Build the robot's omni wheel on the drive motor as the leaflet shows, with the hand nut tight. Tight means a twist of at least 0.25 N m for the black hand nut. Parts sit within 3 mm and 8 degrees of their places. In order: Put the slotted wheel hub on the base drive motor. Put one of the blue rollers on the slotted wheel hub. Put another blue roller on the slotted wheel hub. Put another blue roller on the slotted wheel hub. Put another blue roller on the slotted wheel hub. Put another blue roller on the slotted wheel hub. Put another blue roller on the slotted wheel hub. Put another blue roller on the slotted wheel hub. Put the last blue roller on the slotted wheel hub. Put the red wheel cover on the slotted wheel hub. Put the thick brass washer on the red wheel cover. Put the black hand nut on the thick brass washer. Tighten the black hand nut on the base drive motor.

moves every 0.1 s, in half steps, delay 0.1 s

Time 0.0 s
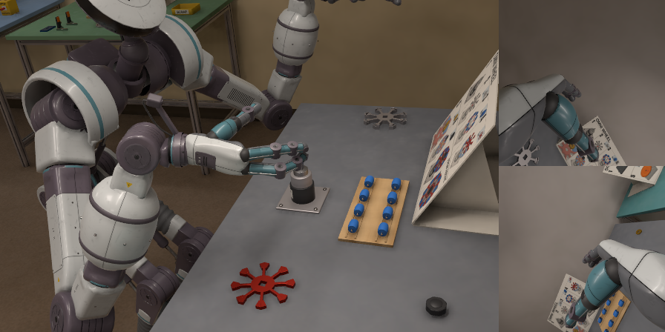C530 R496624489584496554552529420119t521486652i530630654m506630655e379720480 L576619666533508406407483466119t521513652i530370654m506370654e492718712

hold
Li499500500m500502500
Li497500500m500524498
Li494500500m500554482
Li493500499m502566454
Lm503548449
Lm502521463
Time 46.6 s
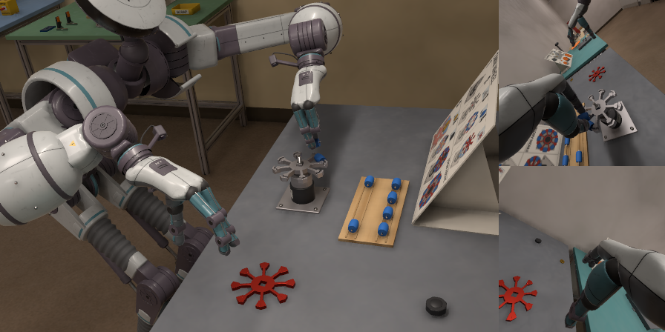C530 R458654453521594474573467440119t521486652i530630654m506630655e319644457 L515669558511598482525515596006t522461653i524425655m509444579e533642702

L479526529506516499500
L487526520504508500500
L495514508
hold
hold
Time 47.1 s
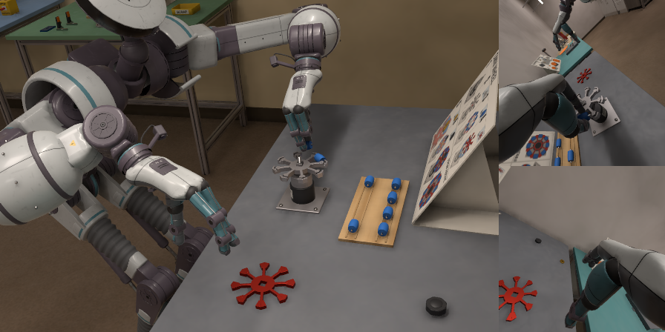C530 R458654453521594474573467440119t521486652i530630654m506630655e319645457 L512673563510598484532512594006t522461653i524425655m509444579e532643705

hold
hold
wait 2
L499508497
L498512496501500503500
L498512499
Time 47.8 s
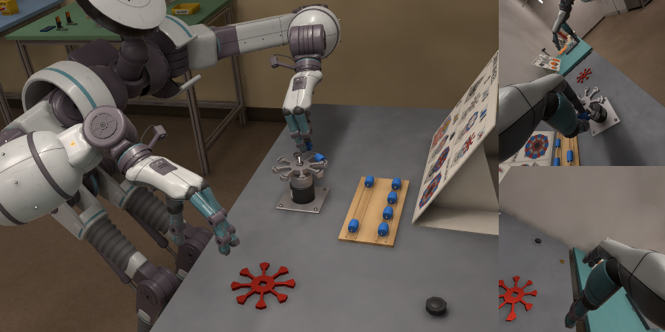C530 R458654453521594474573467440119t521486652i530630654m506630655e319645457 L512674562509598484532512594006t522461653i524425655m509444579e532644705

L498508499
L496506502
L493504503
L497504501501500506500
L501506498504500512500
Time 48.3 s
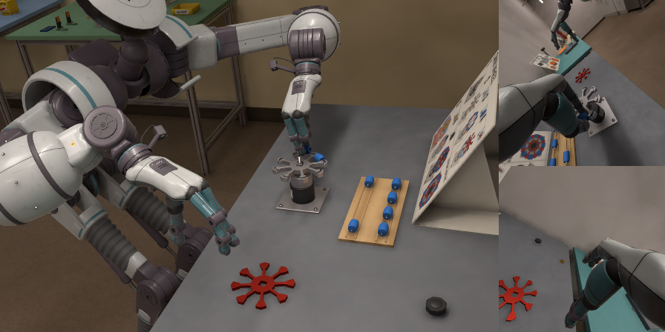C530 R458654453521594474573467440119t521486652i530630654m506630655e319645457 L511676563508599485532512594006t522461653i524425655m509444579e532645705

L507508497507500519500
L512508496509500523500e506502487
L512508496510500525500
L512508496510500525500
L507508497507500516500
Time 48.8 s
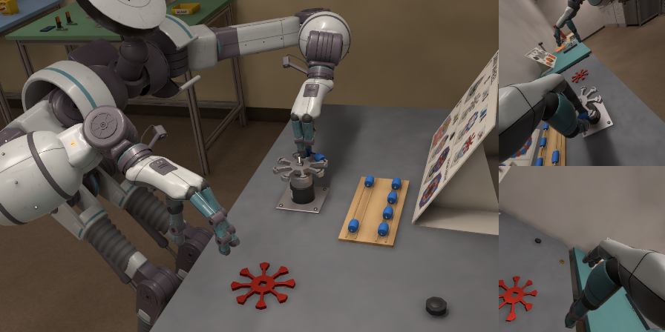C530 R458654453521594474573467440119t521486652i530630654m506630655e319644457 L513678562486599493530511595006t522461653i524425655m509444579e533647701

L504504498
hold
hold
hold
hold
Lt501495499i501504499
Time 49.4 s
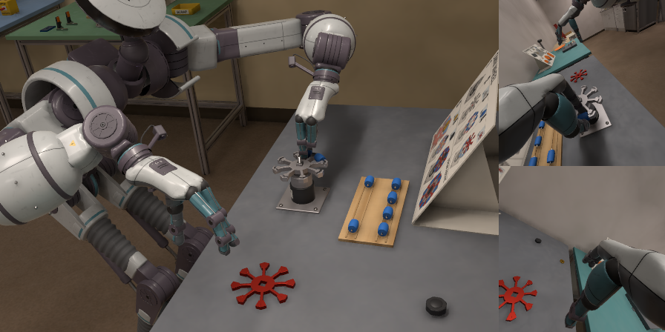C530 R458654453521594474573467440119t521486652i530630654m506630655e319644457 L513679562485599493530511595006t522461653i524425655m509444579e533647701

Lt499500500i500501500
Lt500501500i500499500
hold
Lt501501500i500499500
Li500499500
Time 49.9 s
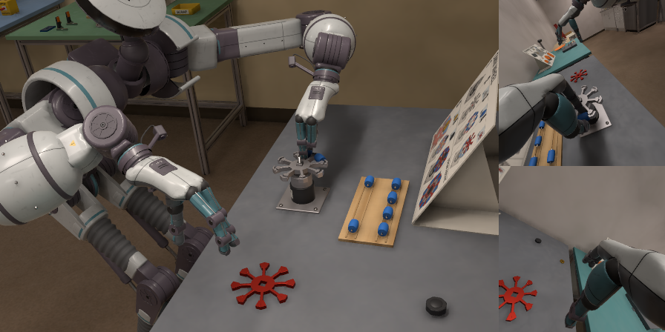C530 R458654453521594474573467440119t521486652i530630654m506630655e319644457 L513678562485599493530511595009t522463654i524423655m509444579e533647701

Lt500503500i499497500
hold
Lt500502500m500500502
Li500499500m500502505
L500496500t500499500i500499500m500501504
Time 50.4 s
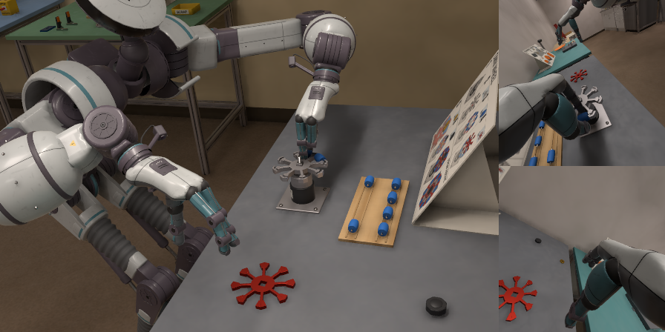C530 R458654453521594474573467440119t521486652i530630654m506630655e319644457 L513678562485599493530511595012t522465654i523420655m509445582e533647701

L500492500
L500484500m500500503
L500476500
L506468499t500502500i500497500
L519462496500498500500t500503500m499500503
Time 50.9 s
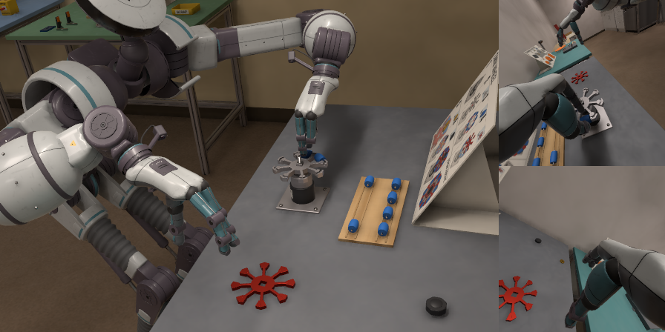C530 R458654453521594474573467440119t521486652i530630654m506630655e319644457 L513673562485599493530511595012t522465654i523419655m509446586e534646700

L528468494498490499500
L532484494495478497500m500500503e494482517
L533498497493468496500m500500503
L530504498492464495500
L528510497493462493500m500500503
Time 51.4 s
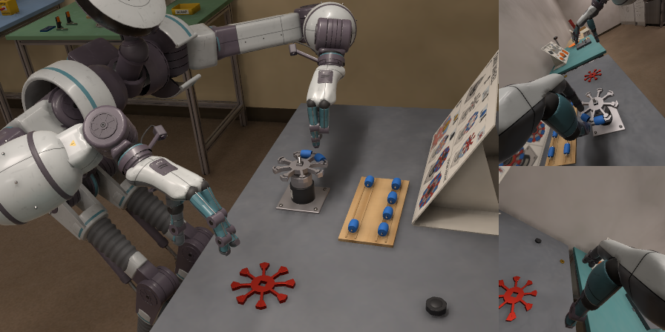C530 R458654453521594474573467440119t521486652i530630654m506630655e319644457 L522670560491599486506515599016t522467654i523416655m509446590e532643704

L528512494493462493500m500500503
L525512494493462493500
L524512496494462491500
L524512496495462492500
L522514495497462493500e502500501
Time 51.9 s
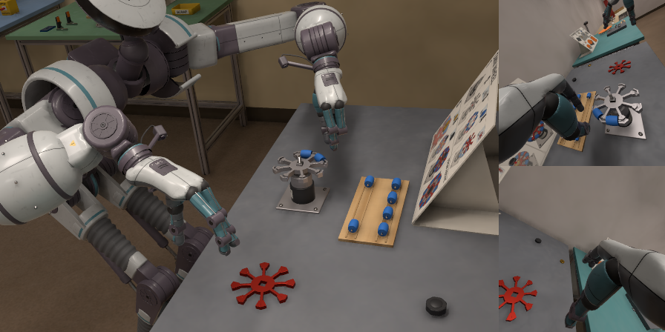C530 R458654453521594474573467440119t521486652i530630654m506630655e319644457 L529672559502598481476519595016t522468654i523416655m509446593e531643708

L520516494498462496500e505500489
L520514494498462496500
L523514493499460497500
L523516493499460497500
L523518493500462500500
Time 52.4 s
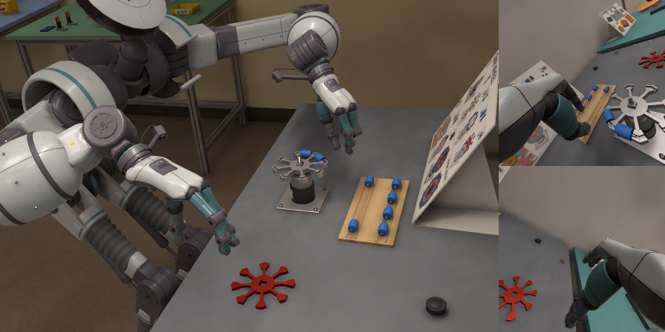C530 R458654453521594474573467440119t521486652i530630654m506630655e319645457 L536677557511598482442521579016t522468654i523416655m509446593e533644703

L523518493499462502500
L523516493499460502500e514506459
L523518493501460503500e515504457
L526520493500462504500e513508461
L528524494498462506500e511512460
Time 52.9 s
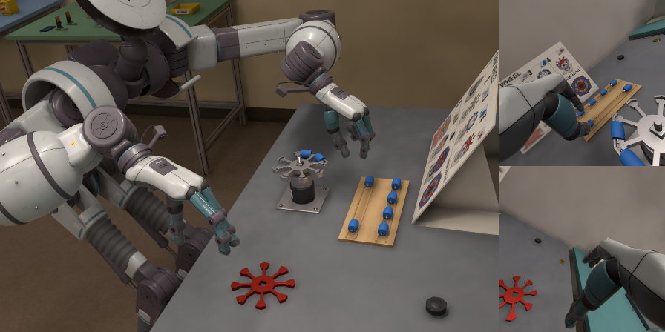C530 R458654453521594474573467440119t521486652i530630654m506630655e319644457 L543681556512598485418519554016t522468654i523416655m509446593e536647693

L528526494498462506500
L525528494497464505500
L520532494497470505500
L517538496498480503500
L509532496
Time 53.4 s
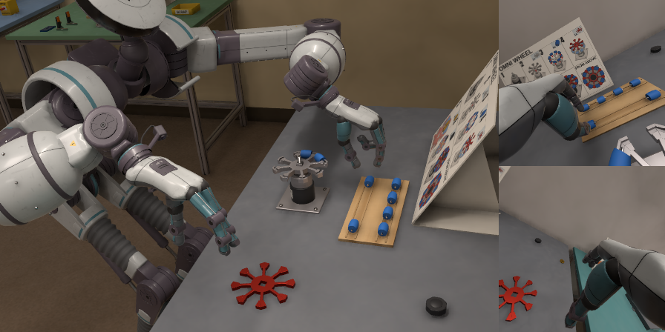C530 R458654453521594474573467440119t521486652i530630654m506630655e319644457 L549690555511598485406515531016t522468654i523416655m509446593e538652685

L504516500
hold
hold
hold
L500500500500498500500
hold
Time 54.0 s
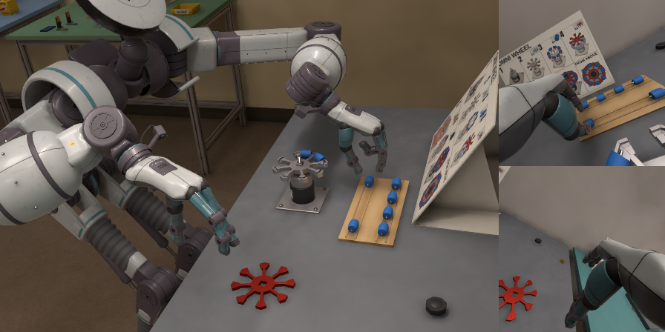C530 R458654453521594474573467440119t521486652i530630654m506630655e319644457 L549691555512598485406516530016t522468654i523416655m509446593e537653685

hold
L501516498e500500500
L503532499
L503540499
L502538501
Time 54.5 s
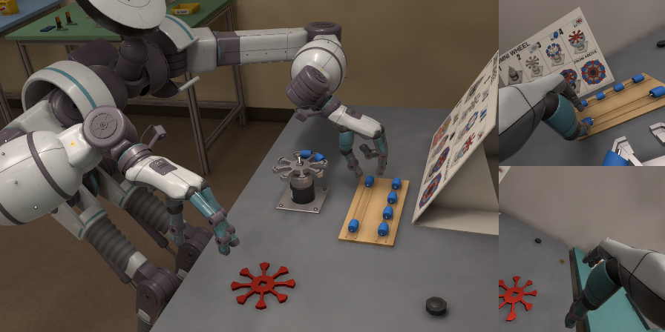C530 R458654453521594474573467440119t521486652i530630654m506630655e319644457 L550695555512598485406516530016t522468654i523416655m509446593e537655685

L500524500
hold
hold
Lt500498500i500503500
Lt500495500i500506500
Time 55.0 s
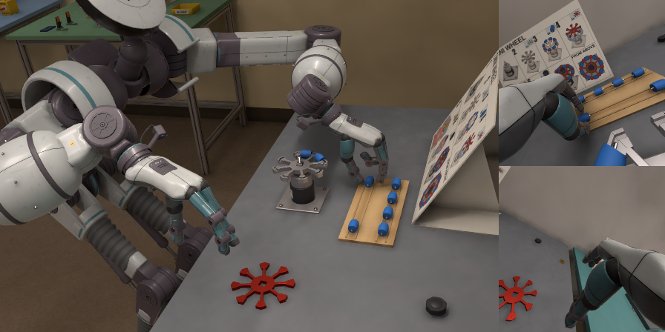C530 R458654453521594474573467440119t521486652i530630654m506630655e319644457 L549698555511598485406516530015t522467653i523416655m509446593e537656686

Li500506500
Lt500495500i501506500
Lt500495500i501506500
Li501506500
Lt500497499i500503499
